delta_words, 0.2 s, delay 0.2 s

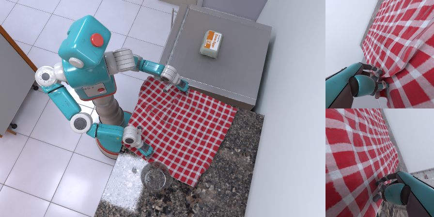R -41 1202 239, -5 99 -15, 92 -1 -40, 0, tips 14 47 71, 13 46 82, 4 19 77, -8 34 80, -19 35 72. L 131 1201 553, 5 99 11, -91 0 41, 8, tips 10 -27 83, 14 -56 83, 2 -34 84, -9 -29 80, -18 -30 72. Camera 2122, 2 93 36, 100 -3 0

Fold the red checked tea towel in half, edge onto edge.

R up 4t496486511i501495501m499508506r500495500l501495500 L up 3 close 8t507460470i500525494m502516491r500493500l499493500
